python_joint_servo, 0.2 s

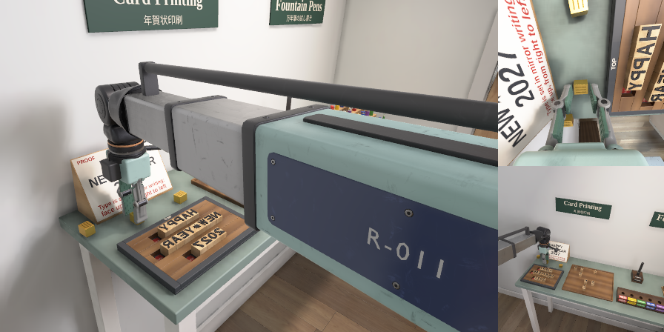R joints 57 84 129 129 0 -84 81, 444 -596 30, 0 0 -100, -68 73 0, 30. Torso joints 665. Base. Camera 294 6 434, -12 -89 -44, -99 11 5
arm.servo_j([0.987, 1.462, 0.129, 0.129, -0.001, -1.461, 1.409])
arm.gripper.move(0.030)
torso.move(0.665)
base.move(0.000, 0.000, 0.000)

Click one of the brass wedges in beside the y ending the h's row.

arm.servo_j([0.987, 1.462, 0.129, 0.129, -0.001, -1.461, 1.407])
arm.gripper.move(0.000)
